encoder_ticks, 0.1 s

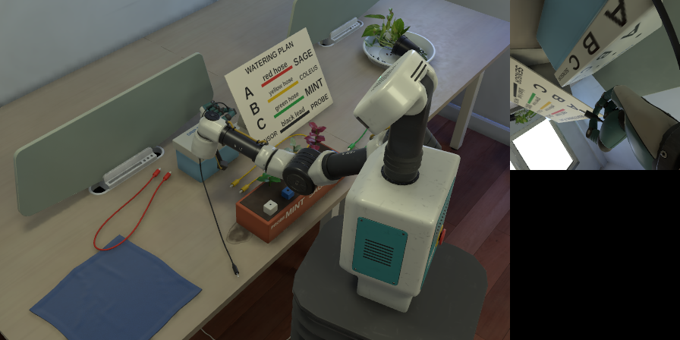R joints 47 7 55 108 67 141, 627 -455 215, -23 -96 14, 87 -27 -41, 1, tips 19 34 107, 19 55 109, 7 45 63, -10 43 56, -22 42 51. Torso joints 353. Base. Camera -122 812 1296, 34 -65 -68, -89 -46 0
2578,2132,2676,3272,2815,3658,1,19,34,107,19,55,109,7,45,63,-10,43,56,-22,42,51,353,0,0,2048

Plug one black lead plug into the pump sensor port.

2572,2165,2716,3455,2777,3663,0,20,47,99,22,40,99,7,45,63,-11,43,55,-22,41,51,353,0,0,2048
